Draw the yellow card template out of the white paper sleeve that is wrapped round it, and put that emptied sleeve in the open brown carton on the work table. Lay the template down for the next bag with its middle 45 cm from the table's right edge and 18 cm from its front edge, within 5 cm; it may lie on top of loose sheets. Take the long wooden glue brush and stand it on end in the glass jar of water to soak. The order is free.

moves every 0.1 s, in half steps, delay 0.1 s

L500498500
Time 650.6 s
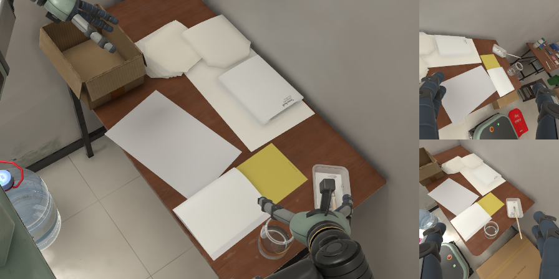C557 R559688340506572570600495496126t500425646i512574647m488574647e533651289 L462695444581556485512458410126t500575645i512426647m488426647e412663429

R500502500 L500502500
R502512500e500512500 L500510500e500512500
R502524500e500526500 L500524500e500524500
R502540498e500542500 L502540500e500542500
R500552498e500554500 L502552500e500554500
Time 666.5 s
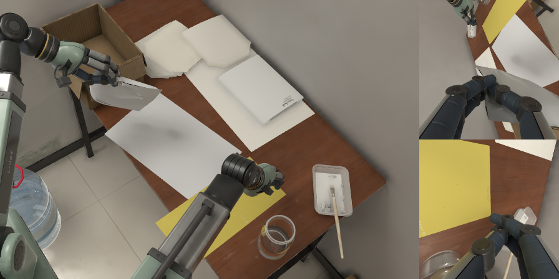C557 R564768390547584528565446554000t500527640i512509648m488509649e522717352 L463718434578562506438579499000t500507646i512502646m488497648e414688407

R549464482494528498500 L481448575499458528500
R547464482494526500500 L480462583499458530500
R547466480494526500500i500503501 L478482593497458530500
R547464478492526498500 L475502605497458530500
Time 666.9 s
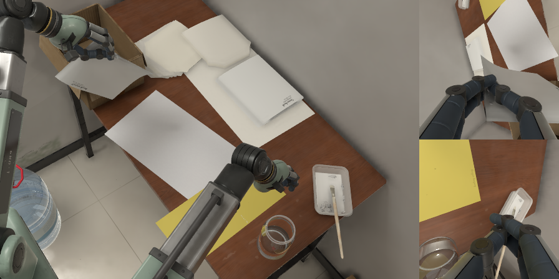C557 R571763387551584517572447545000t500527640i512509648m488509649e527712356 L459709447564573522428568483000t500507646i512502646m488497647e418675411

R549466478492528498500m500503501 L473526613497460528500
R549466476492528498500 L471548617497462528500
R549466476492528500500 L473568611497466524500
R549466474492528500500 L478586597495472522500
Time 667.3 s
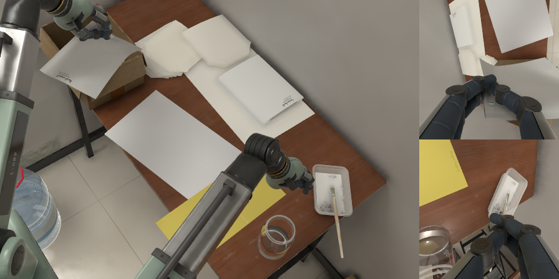C557 R579758383553584506578449536000t500527640i512509648m488509649e532708359 L455712464546583533424555465000t500506646i512502646m488497647e424672422

R547466474492528498500t500504497 L483600575495478516500
R549466472494528498500 L490612550493486512500
R549466470494528498500 L495618528494492506500
R549466470494528498500 L497620512494494504500
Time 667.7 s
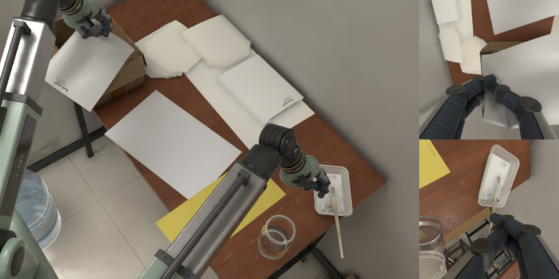C557 R587752379554584494582449526000t500527640i512509648m488509649e539703362 L452727478532588536425547453000t500506646i512502646m488497647e428681433

R549468470492526500500 L500614502
R549468472492526500500 L500606498498498500500
R547470472492524500500 L500592498
R541472476494522498500 L500580498
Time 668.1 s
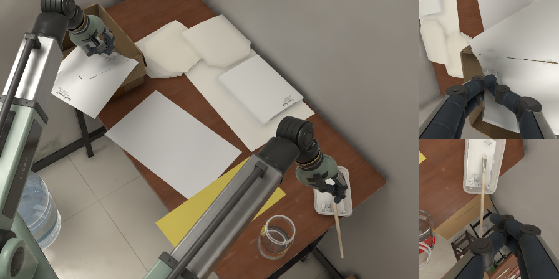C557 R595747374552584483585450515000t500527640i512509648m488509649e547699365 L451746480530589534425544450000t500506646i512502646m488497647e429696435

R533476479496520498500 L500568498
R525482483496516498500i500504501 L500558498
R517488489498510500500 L500544498
hold
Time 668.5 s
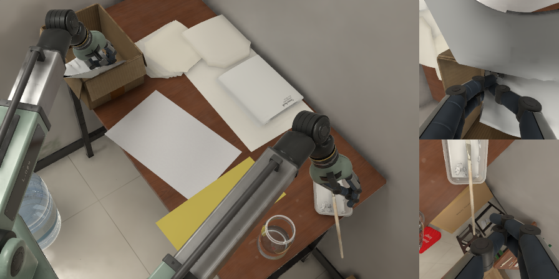C557 R600743370551583475586449507000t500527640i512509648m488509649e553697366 L451758480531589534425544450000t500506646i512502646m488497647e428706435

R504496496
hold
hold
hold
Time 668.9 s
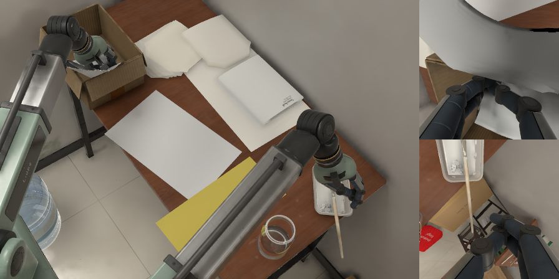C557 R601743369550582473586450506000t500527640i512509648m488510649e555696367 L451762480530589534425544450000t500506646i512502646m488497647e428709435

Rm500504501
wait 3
L496504508498500502500
L491512518498500504500
L487520527498500504500
L484524535496500504500
L484526537496500506500
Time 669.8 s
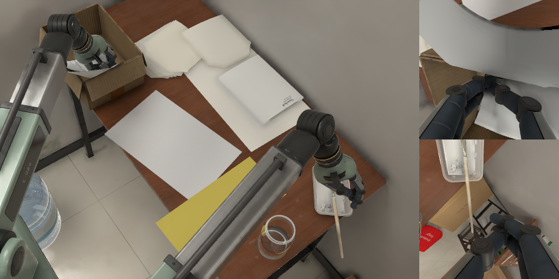C557 R601743369550582473586450506000t500527640i512509648m488510649e555696367 L450763482529590533425543450000t500506646i512502646m488497647e428710437

L484526539496500506500
L484524537498500506500
L485522531498500506500
L489514522
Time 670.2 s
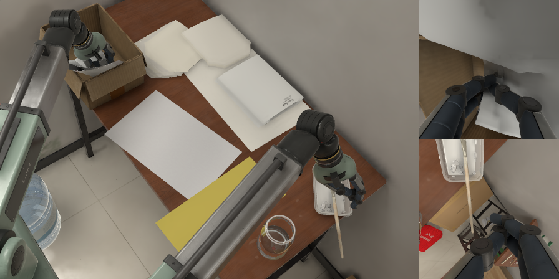C557 R601743369550582473586450506000t500527640i512509648m488510649e555696367 L448768488527591531424539449000t500506646i512502646m488497647e428713445

hold
hold
hold
hold
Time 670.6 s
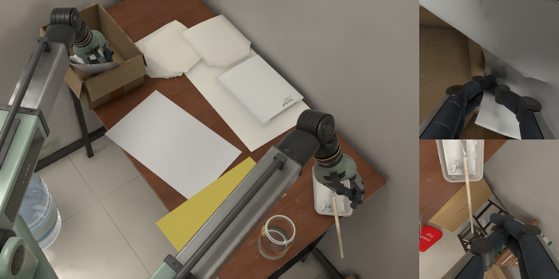C557 R601743369550582473586450506000t500527640i512509648m488510649e555696367 L446770491525592530423538449000t500506646i512502646m488497647e427714448

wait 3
L498506510498500500500
L493512524498500502500
L488522536496500504500
L486526543
L488534542496500506500
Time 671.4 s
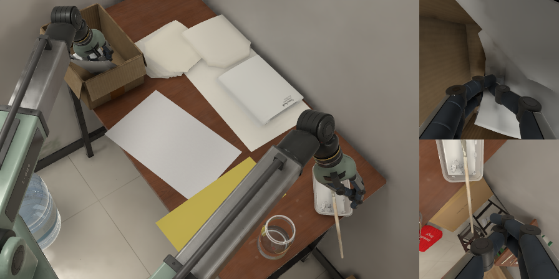C557 R601743369550582473586450506000t500527640i512509648m488510649e555696367 L445772494524593529423536448000t500506646i512502646m488497647e427716451

L490538538496500506500
L493538532496500506500
L495534526498500506500
L497522516
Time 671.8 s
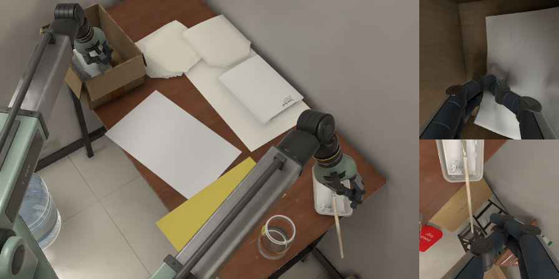C557 R601743369550582473586450506000t500527640i512509648m488510649e555696367 L444778500522594526421533448000t500506646i512502646m488497647e427720459

hold
L500504502
hold
hold
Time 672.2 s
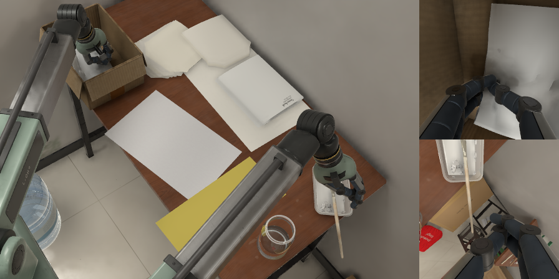C557 R601743369550582473586450506000t500527640i512509648m488510649e555696367 L443781502520594526421531447000t500506646i512502646m488497647e428722462

hold
hold
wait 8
Lt500493496i500501498m500506496
Lt500504498i500489500m500494498
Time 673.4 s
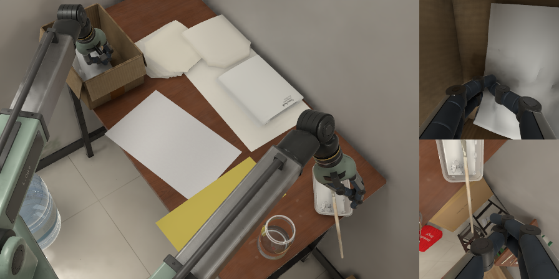C557 R601743369550582473586450506000t500527640i512509648m488510649e555696367 L443781502520594526421531447000t500506646i512502646m488497647e428722462

Lt500512500i500483501m500486499
Lt500514501i500481502m500485500
Lt500513501i500486501m500486500
Lm500494500
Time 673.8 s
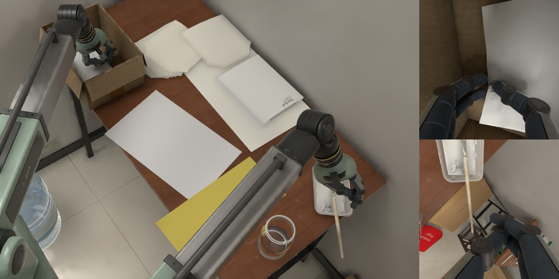C557 R601743369550582473586450506000t500527640i512509648m488510649e555696367 L443781502520594526421531447013t500516645i512487647m488485646e428722462

Lm500498500
L500498498t500503501i500499500
hold
L500496498
L498484498
L498466496
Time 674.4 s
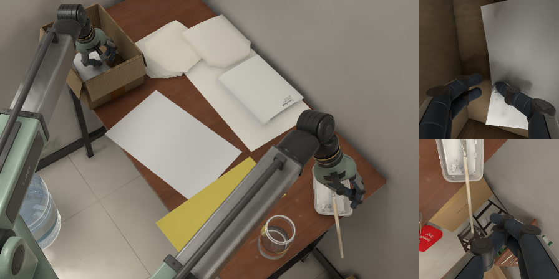C557 R601743369550582473586450506000t500527640i512509648m488510649e555696367 L443781502520594526421531447021t500520645i512482646m488482646e428722462

L496438494t500500501
L494414490t500498500
L495396482500500498500
L497388472502500496500
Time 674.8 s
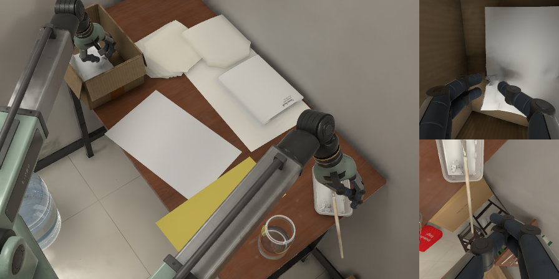C557 R601743369550582473586450506000t500527640i512509648m488510649e555696367 L443773502520594526421531447022t500521646i512482646m488482646e427716461

L504386458504500494500
L506384446506500492500
L511386438506500490500
L511392438506500490500
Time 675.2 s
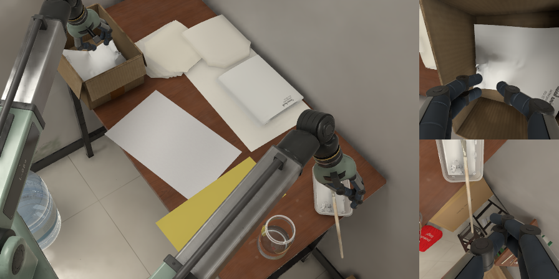C557 R601743369550582473586450506000t500527640i512509648m488510649e555696367 L443756496522593528422534448021t500520646i512482646m488482646e426702454

L510408446506500492500
L508430458504500492500
L505456472
L503476486
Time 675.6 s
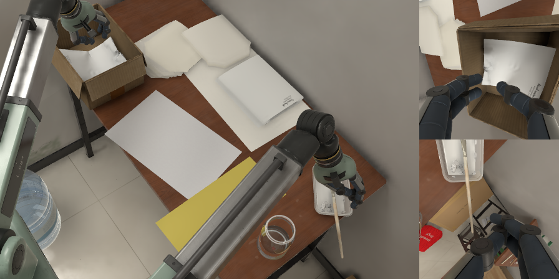C557 R601743369550582473586450506000t500527640i512509648m488510649e555696367 L444741487527591531424540449021t500520646i512482646m488482646e425690444

hold
hold
hold
hold
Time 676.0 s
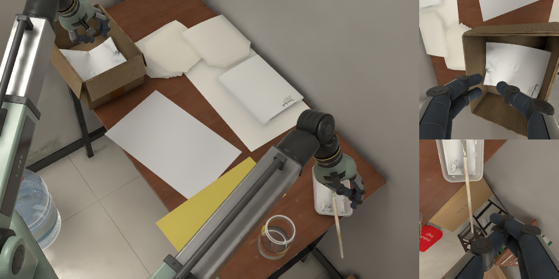C557 R601743369550582473586450506000t500527640i512509648m488510649e555696367 L444738486528591531424541449021t500520646i512482646m488482646e424688443

L507502484500506496500t500509500i500490500m500490500
L514508465500512492500
L525518435499522484500
L534524413497528480500m500496500
L541530396495534474500
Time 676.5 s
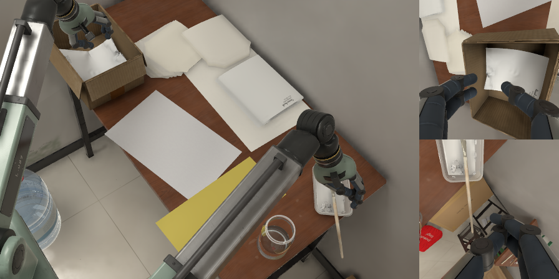C557 R601743369550582473586450506000t500527640i512509648m488510649e555696367 L446739482533590530423544453037t500528646i512474646m488473646e423690439

L543536390495538472500
L545540386495540470500
L545542388495540470500
L545546388495540470500
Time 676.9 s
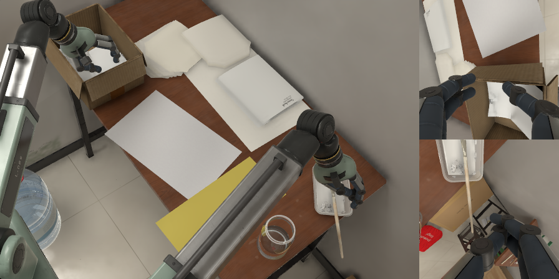C557 R601743369550582473586450506000t500527640i512509648m488510649e555696367 L453745464551584519422554467040t500529646i512472646m488472646e420698428

L543548388495540470500
L543550390495540470500
L543552390495540470500
L543554392495540470500
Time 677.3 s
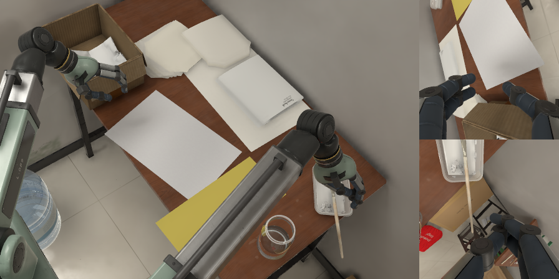C557 R601743369550582473586450506000t500527640i512509648m488510649e555696367 L460752446566575504427566483040t500529646i512472646m488472646e418709419

L545556390495540470500
L545556390495540470500
L545558392495540470500
L545558392495540470500
